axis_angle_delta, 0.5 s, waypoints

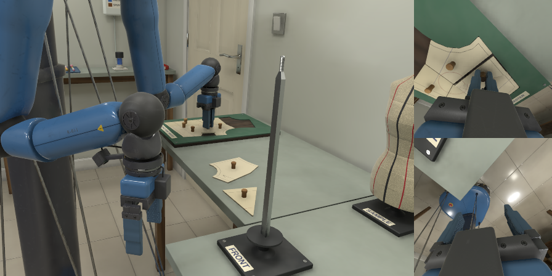R 260 -240 73, 0 0 -100, 0 -100 0, 94. L 228 554 47, 0 0 -100, -43 -90 0, 14. Base. Camera 470 -786 456, -17 93 -32, 98 19 3

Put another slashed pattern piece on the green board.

right position: 0.0 0.0 0.0
left position: 0.2 0.0 -0.8; rotation: -0.42 0.19 0.89 0.1; gripper: 0.0
base: 0.0 0.0 0.0
